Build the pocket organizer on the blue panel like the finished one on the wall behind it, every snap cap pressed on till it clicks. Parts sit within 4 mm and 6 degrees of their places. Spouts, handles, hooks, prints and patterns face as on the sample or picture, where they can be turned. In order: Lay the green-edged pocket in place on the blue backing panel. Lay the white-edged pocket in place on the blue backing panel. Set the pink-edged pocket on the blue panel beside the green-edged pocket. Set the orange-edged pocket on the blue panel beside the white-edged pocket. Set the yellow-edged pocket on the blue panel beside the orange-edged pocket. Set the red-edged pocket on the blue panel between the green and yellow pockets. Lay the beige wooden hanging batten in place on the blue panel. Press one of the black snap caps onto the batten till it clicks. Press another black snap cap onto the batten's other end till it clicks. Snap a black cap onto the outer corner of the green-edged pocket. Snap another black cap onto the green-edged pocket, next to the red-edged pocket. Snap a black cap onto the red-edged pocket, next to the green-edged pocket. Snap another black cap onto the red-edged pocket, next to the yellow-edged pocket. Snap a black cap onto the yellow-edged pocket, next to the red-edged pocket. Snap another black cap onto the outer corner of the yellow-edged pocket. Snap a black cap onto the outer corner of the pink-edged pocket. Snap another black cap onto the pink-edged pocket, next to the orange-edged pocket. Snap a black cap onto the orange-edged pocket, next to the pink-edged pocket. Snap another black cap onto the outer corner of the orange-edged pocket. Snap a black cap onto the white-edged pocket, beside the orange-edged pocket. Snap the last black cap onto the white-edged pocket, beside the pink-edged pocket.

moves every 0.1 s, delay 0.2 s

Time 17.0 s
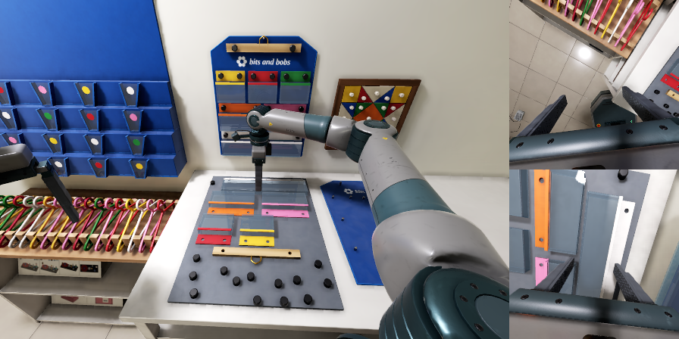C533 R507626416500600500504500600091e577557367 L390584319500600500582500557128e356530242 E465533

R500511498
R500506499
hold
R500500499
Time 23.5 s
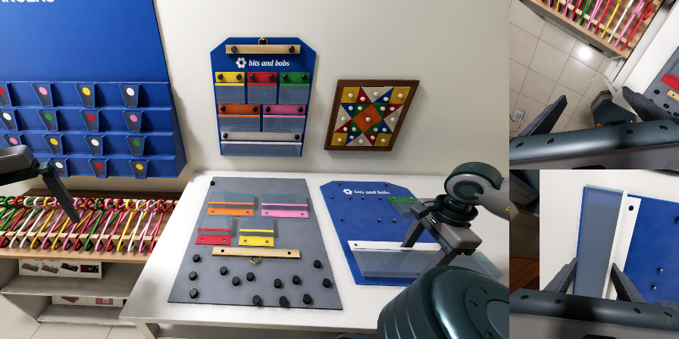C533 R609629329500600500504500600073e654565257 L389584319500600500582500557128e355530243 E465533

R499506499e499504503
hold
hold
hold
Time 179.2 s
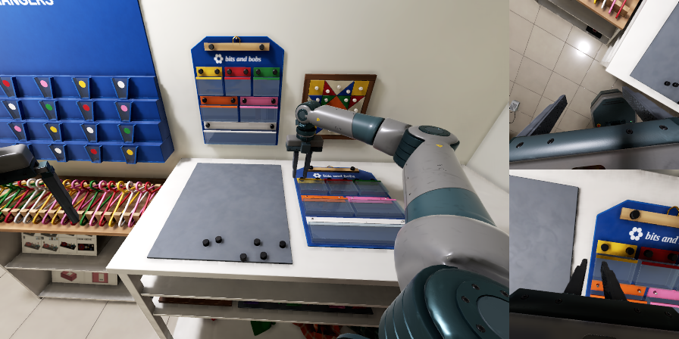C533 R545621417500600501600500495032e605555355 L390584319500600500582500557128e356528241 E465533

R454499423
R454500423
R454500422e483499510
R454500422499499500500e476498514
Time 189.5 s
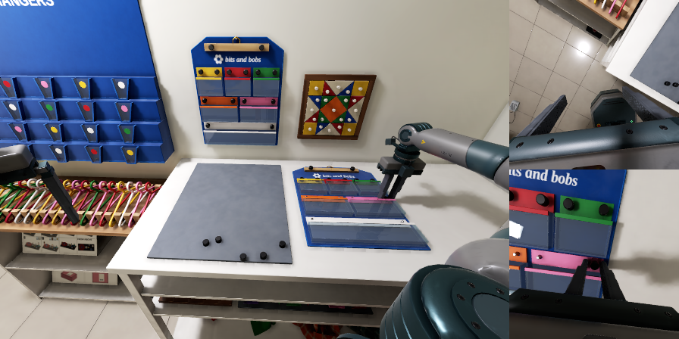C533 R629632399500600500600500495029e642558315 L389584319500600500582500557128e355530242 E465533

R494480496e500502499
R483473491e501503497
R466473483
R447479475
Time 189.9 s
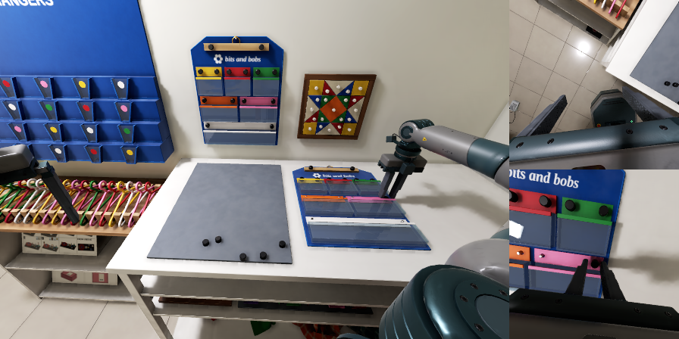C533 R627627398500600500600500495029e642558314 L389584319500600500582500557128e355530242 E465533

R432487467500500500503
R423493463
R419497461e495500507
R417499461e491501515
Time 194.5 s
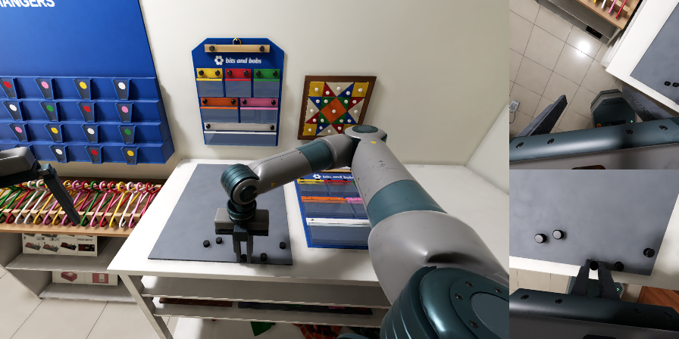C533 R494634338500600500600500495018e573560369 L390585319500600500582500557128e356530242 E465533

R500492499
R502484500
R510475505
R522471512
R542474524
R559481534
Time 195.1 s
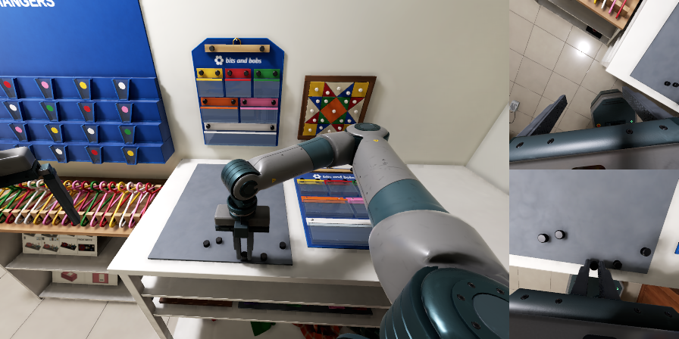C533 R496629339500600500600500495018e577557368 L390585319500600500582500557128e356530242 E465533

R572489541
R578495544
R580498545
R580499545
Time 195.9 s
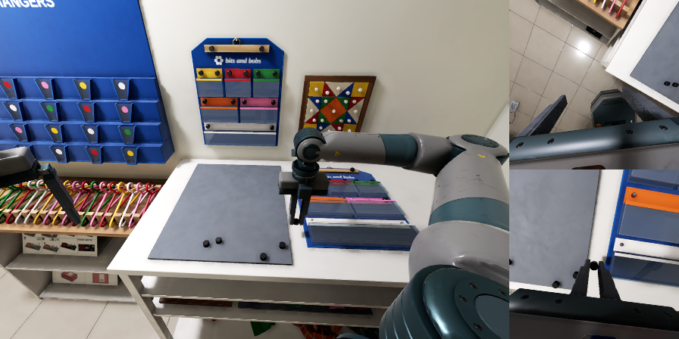C533 R541623365499600499600501495018e625557339 L390585319500600500582500557128e356530242 E465533

R581498546e525504468
R579498545e519504475
R575498543e514502482
R570499540e508501489
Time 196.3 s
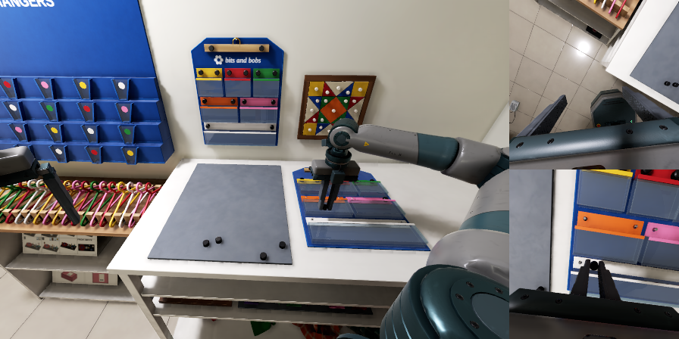C533 R568622381499600499600501495018e635557326 L390584319500600500582500557128e356530242 E465533

R560501535e504501495
R548502529e501501500
R532504521e498501503
R519505514
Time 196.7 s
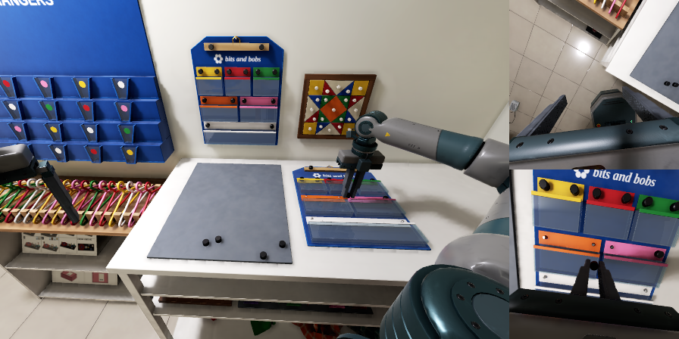C533 R591622394499600499600501495018e638557322 L390584319500600500582500557128e355529242 E465533

hold
R503501503
hold
hold
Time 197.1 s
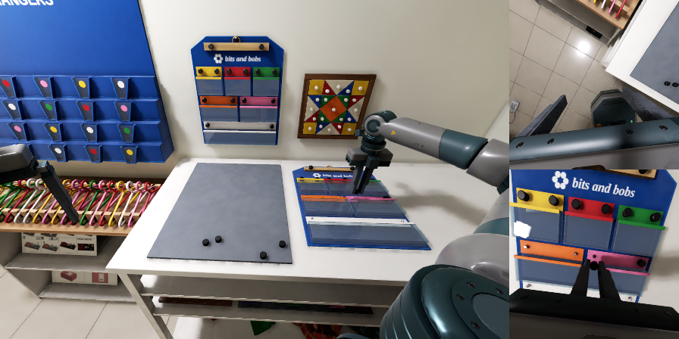C533 R598623398500600500600500495018e637557323 L390583319500600500582500557128e356529242 E465533

hold
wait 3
R498498498
hold
hold
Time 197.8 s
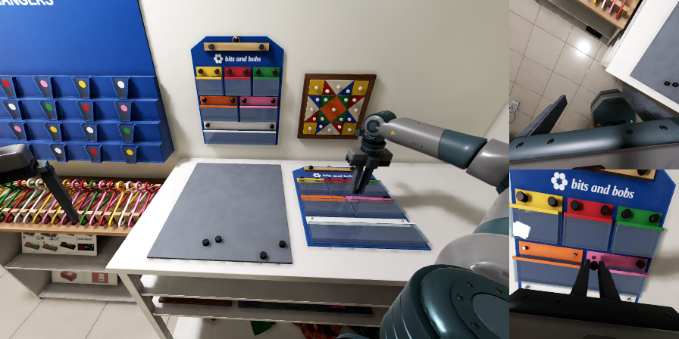C533 R598623399500600500600500495018e637557323 L390583319500600500582500557128e356529242 E465533

hold
hold
R500503501
R500508503
R500512504
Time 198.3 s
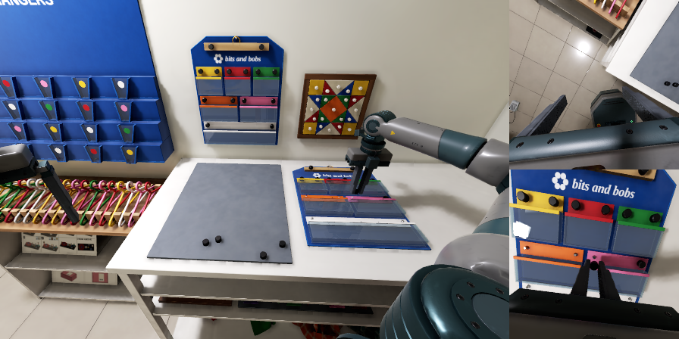C533 R598623399500600500600500495018e637557323 L390583319500600500582500557128e356529242 E465533

R500514504
R500514503
R500513501
R500512500
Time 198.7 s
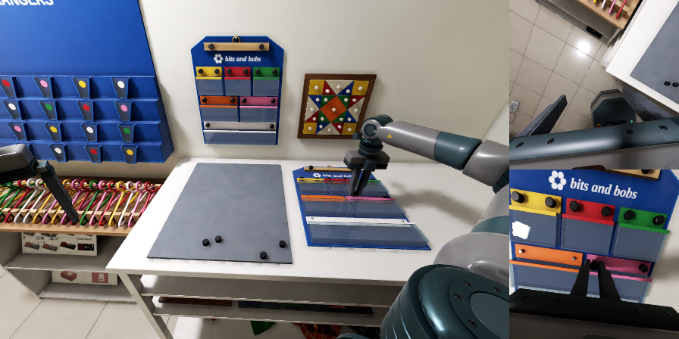C533 R598628400500600500600500495018e636557324 L390583319500600500582500557128e356529242 E465533

R500510499
R500506499
hold
R500500499
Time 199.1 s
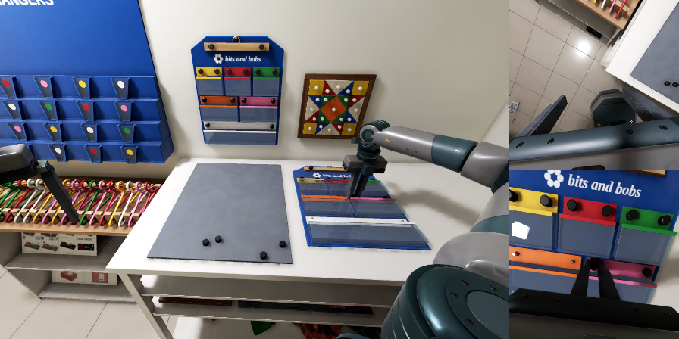C533 R598632401500600500600500495018e636557325 L390583319500600500582500557128e356529242 E465533

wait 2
R500504499
R500508499
R500512499
R500514499
R501515499
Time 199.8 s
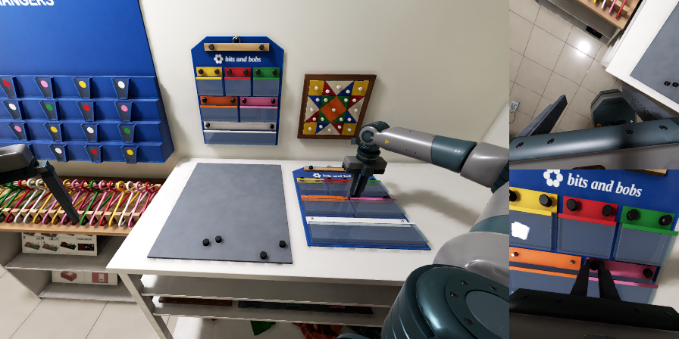C533 R598633401500600500600500495018e636557325 L390584319500600500582500557128e356529242 E465533

R501514499
R501509499
R501503499
R501500499
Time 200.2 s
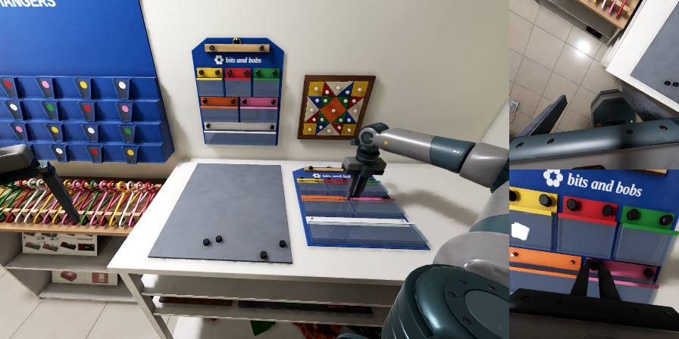C533 R598633402500600501600500495019e636558326 L390584319500600500582500557128e356529243 E465533

R501498499
R500497499
hold
hold
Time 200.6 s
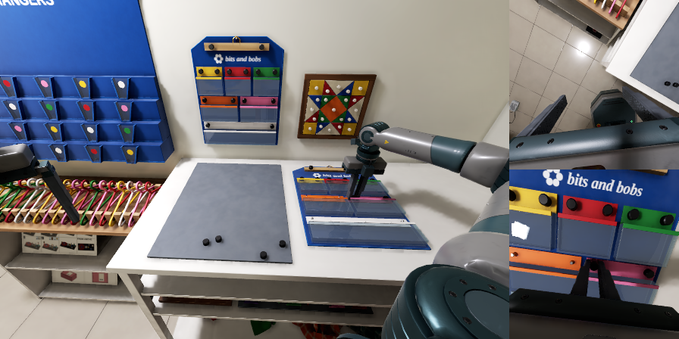C533 R598633401500600500600500495018e636557325 L390583319500600500582500557128e356529242 E465533

hold
R500497499500501499511
hold
hold
R500499499500500500500
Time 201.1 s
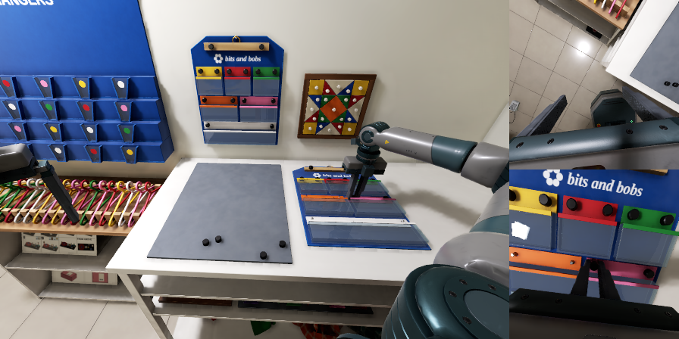C533 R598632401500600500600500495029e636557325 L390583319500600500582500557128e356529242 E465533

R500495499
R500489499
R495481497
R485474493
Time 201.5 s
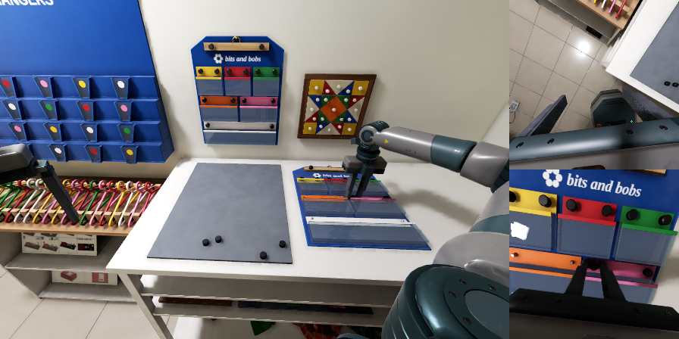C533 R598631401500600500600500495029e636557325 L390583319500600500582500557128e356529242 E465533

R469474486500502500500
R450478479500505500500
R434486473500507500503
R424492470500509500500
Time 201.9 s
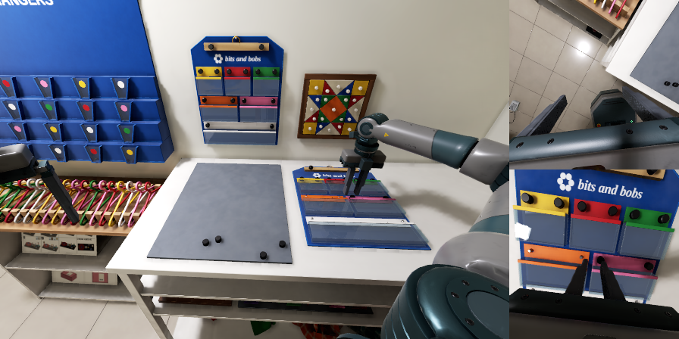C533 R589624397500600500600500492029e635557326 L390583319500600500582500557128e355529242 E465533

R420497468500510500500e477499529
R419498467499510500500e472496533 Le500499501
R418499466499510501500
R417499466500510501500
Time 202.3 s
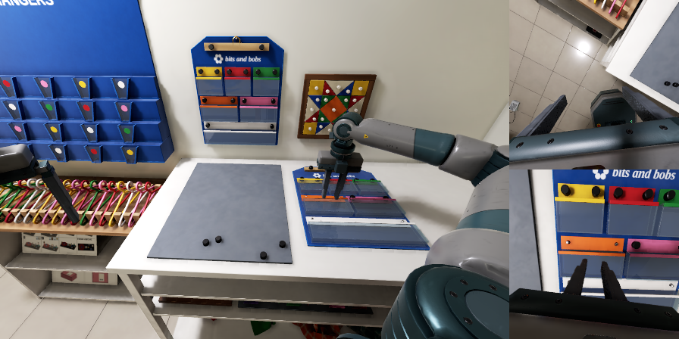C533 R564623388501600501598499482032e629557334 L390584319500600500582500557128e356529242 E465533

R417499466500511500500
R418499466500511500500e447495544 Le501501502
R418499466499511501500
R418499467499510501500
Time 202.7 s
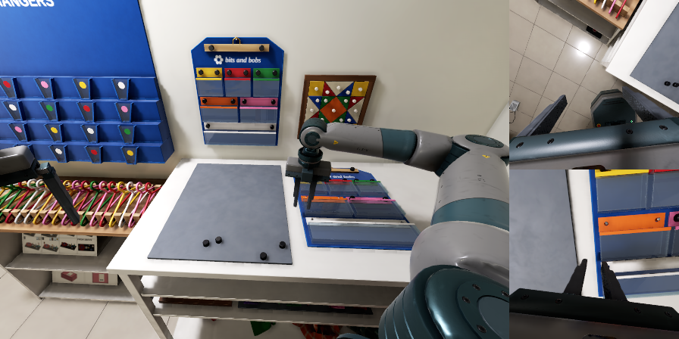C533 R536623377501600501595499470032e615556348 L390584319500600500582500557128e356529242 E465533

R418499467500510501500
R418500466500510501500e425496537
R418499466500511501500
R418499467500511501500
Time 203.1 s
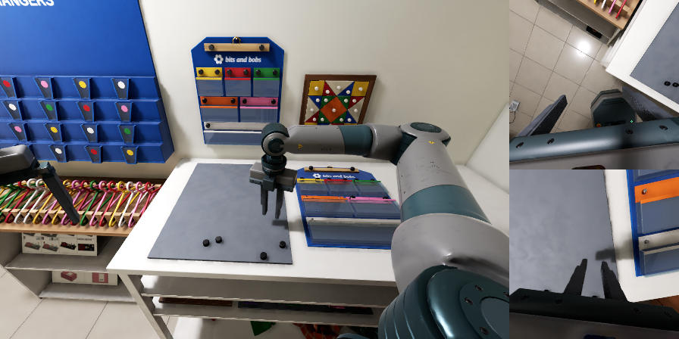C533 R509623367501600500591499459032e593554361 L390584319500600500582500557128e356529242 E465533

R421499468500510500500
R427501470500509500500
R436504473
R448506478500504501500e442501505
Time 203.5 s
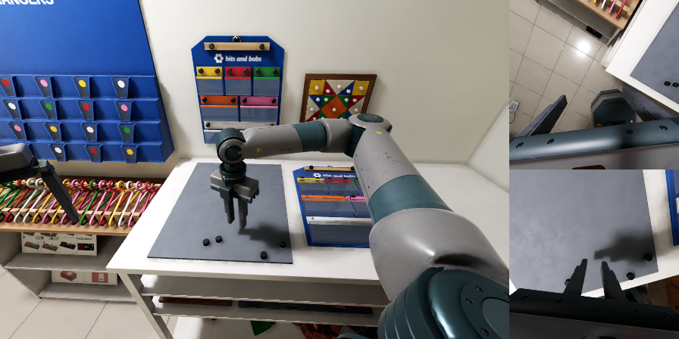C533 R482622357501600500586499449032e565553370 L390583319500600500582500557128e356529242 E465533

R462508484
R476509489
R487508494
hold
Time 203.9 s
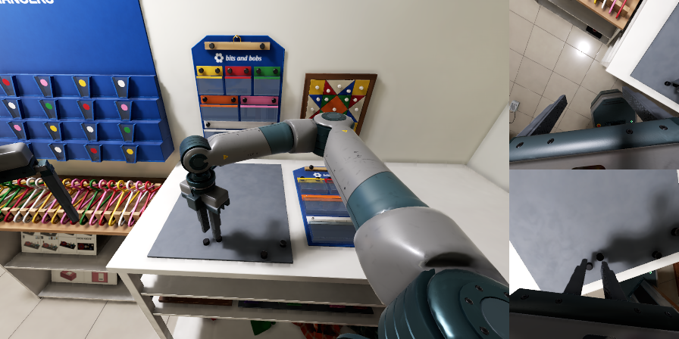C533 R468624351501600500584499446032e550553371 L390583319500600500582500557128e357528242 E465533

hold
hold
hold
hold
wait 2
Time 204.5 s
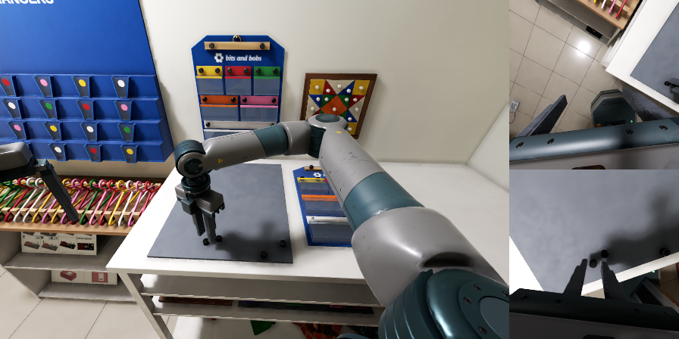C533 R466626351500600500584500446032e548554371 L390583319500600500582500557128e356528242 E465533

R502500500
hold
hold
R501499499
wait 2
R499502500500507500500
R499505501500514500500
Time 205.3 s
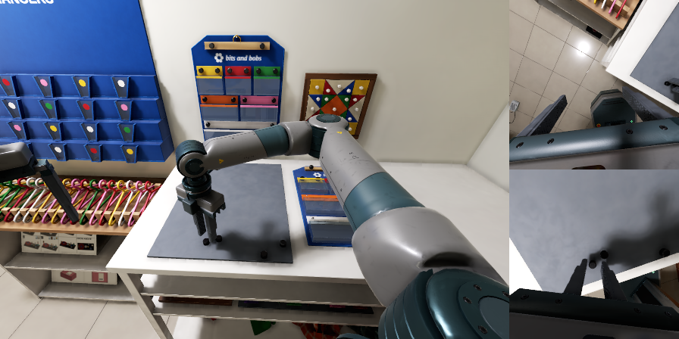C533 R467626351500600500584500446032e549554371 L390583319500600500582500557128e356528242 E465533

R499510502500520500500
R499512502500521501500
R499513501500516501500
R500510501
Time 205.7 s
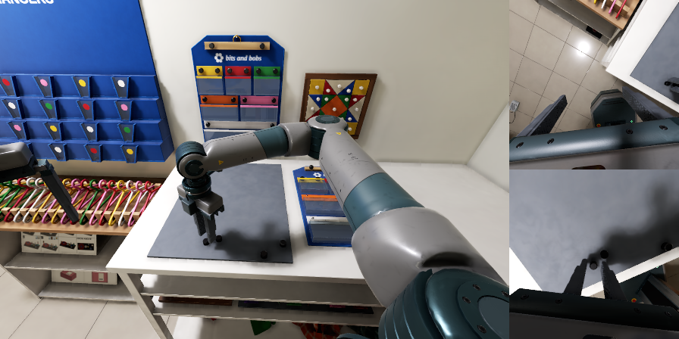C533 R466628352501600500574500433032e548556372 L390583319500600500582500557128e356528242 E465533

R500506500500503500500
hold
hold
R501500499500500500468
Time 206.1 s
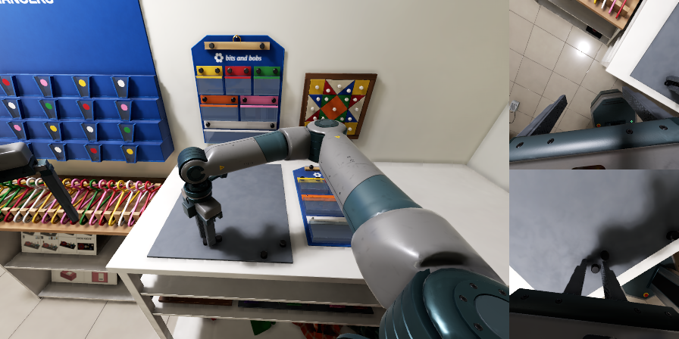C533 R466632352500600500567500426032e548557371 L390583319500600500582500557128e356528242 E465533

hold
hold
hold
hold
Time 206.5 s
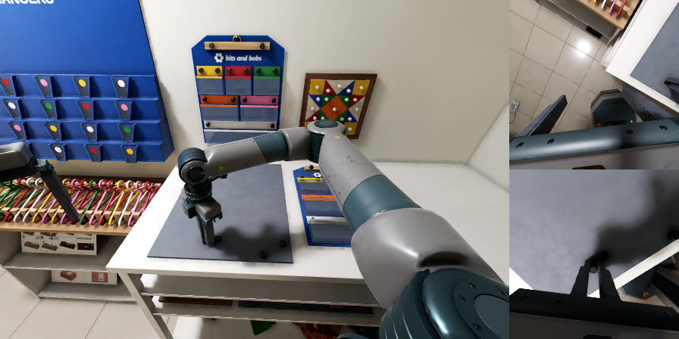C533 R466632352500600500567500426018e549558372 L390583319500600500582500557128e356528242 E465533

hold
R500493499
R502485500
R509475503500499500500
R521470507500498500500
R540473515500494500500
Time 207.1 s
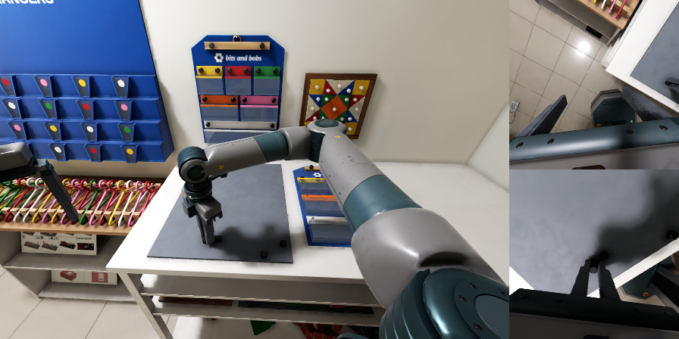C533 R466629352500600500567500426018e550556371 L390583319500600500582500557128e356528241 E465533

R559480522500490500500e561489493
R573489528500486500500
R579494530500484500500
R582497532500483499500
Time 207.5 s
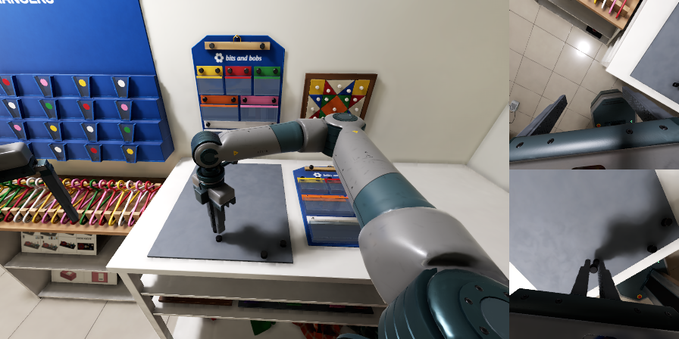C533 R480621358500600500572500431018e568551369 L390582319500600500582500557128e357528242 E465533

R582499531500482499500
R583500531500482499500e574505468
R583499531500482499500e571503464
R583499532501483499500e566501461
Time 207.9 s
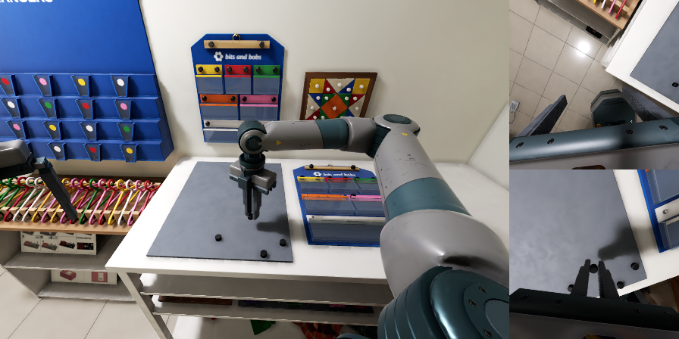C533 R507620368499600499585500447018e595553360 L390582319500600500582500557128e356528242 E465533

R583499532501483500500
R582499532501482500500
R583499531500482499500
R583499531501482499500
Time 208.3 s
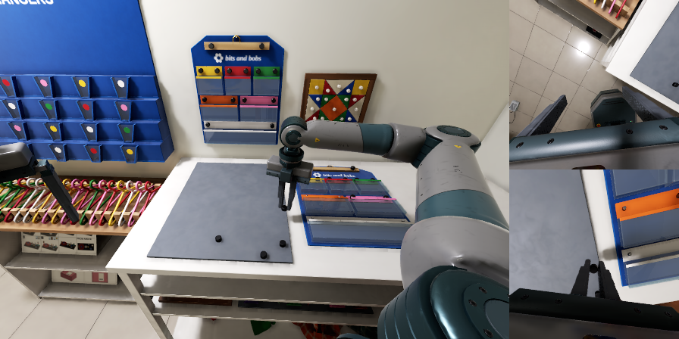C533 R535621379499600500593501465018e616555346 L390583319500600500582500557128e356529242 E465533

R582499531501483499500
R577499529501484499500
R570500527501486499500
R559501523501490499500
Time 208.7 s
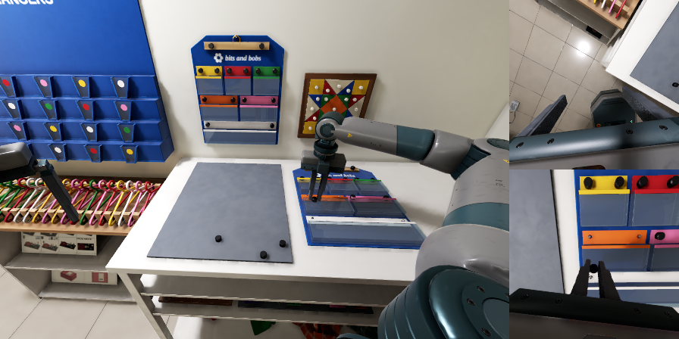C533 R562621390499600499599501484018e629557334 L390583319500600500582500557128e356529242 E465533

R548502519
R533503514
R520504509
R509503504
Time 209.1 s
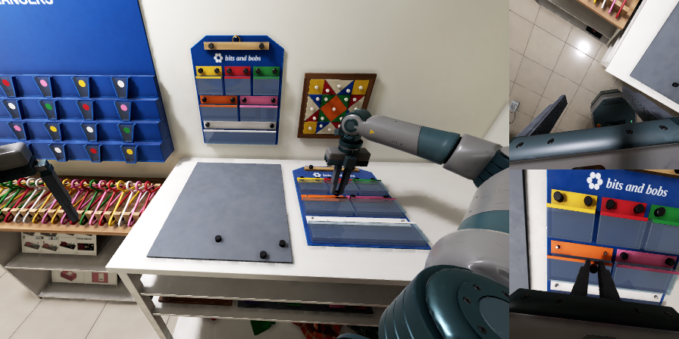C533 R581622397500600500600500495018e633557329 L390583319500600500582500557128e356529242 E465533

hold
hold
hold
hold
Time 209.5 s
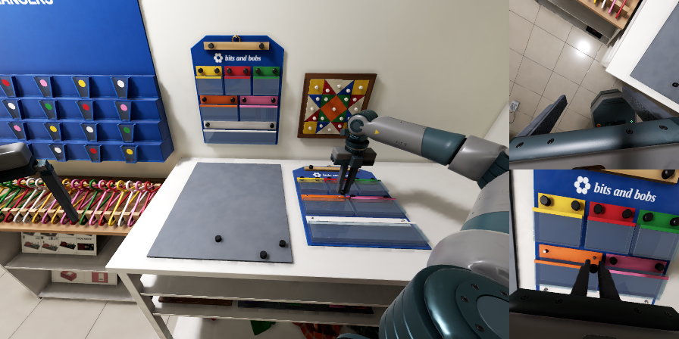C533 R585623399500600500600500495018e633557329 L390583319500600500582500557128e356529242 E465533

hold
hold
R498498498
hold
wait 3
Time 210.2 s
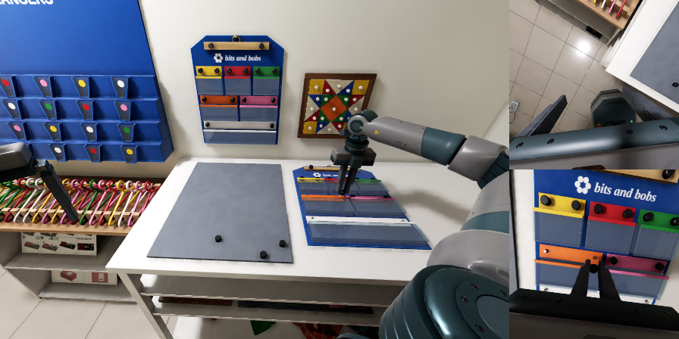C533 R585623399500600500600500495018e633557329 L390583319500600500582500557128e356529242 E465533

R500501501
R500504504
R501508507
R501511509
R501512508
R501511505
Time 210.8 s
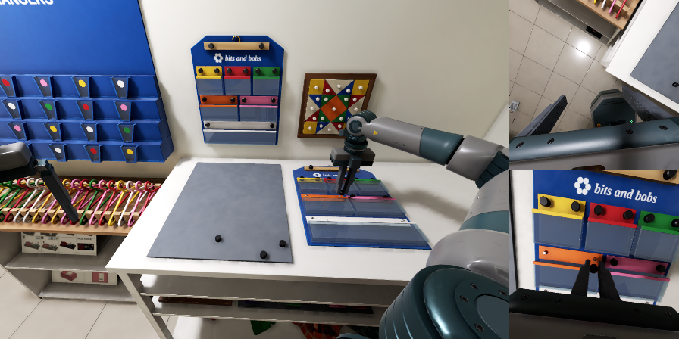C533 R585625401500600500600500495018e632557330 L390583319500600500582500557128e356529242 E465533

R501510502
R500509500
R500508499
R500507499
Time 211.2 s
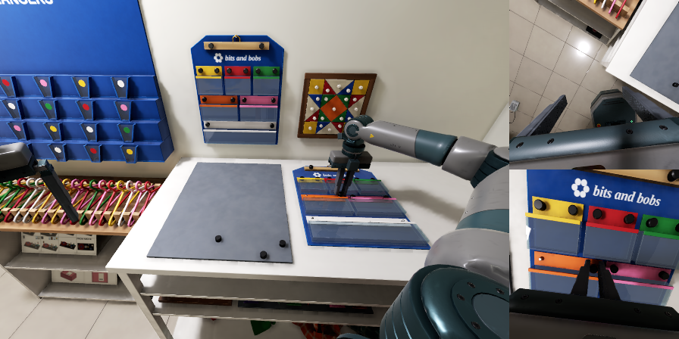C533 R585629403500600500600500495018e631558331 L390583319500600500582500557128e356529242 E465533

R500505499
hold
hold
hold
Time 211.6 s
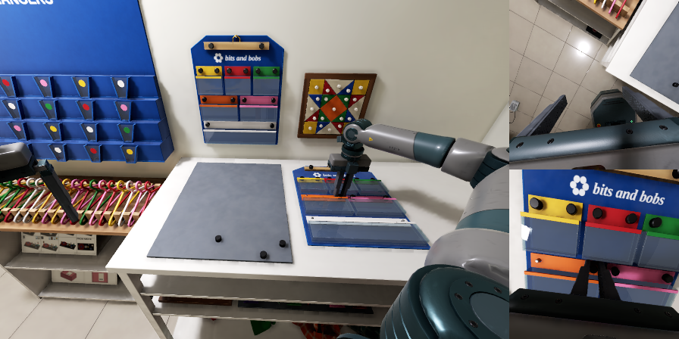C533 R585631403500600500600500495018e631558331 L390583319500600500582500557128e356529242 E465533

R500504499
R500508499
R500512499
R500514499
R500515499
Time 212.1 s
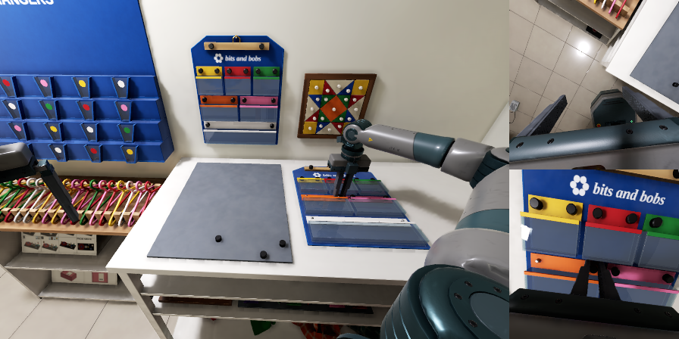C533 R585632403500600500600500495018e631558332 L390583319500600500582500557128e356529242 E465533

hold
R500509499
R500503499
R500499499
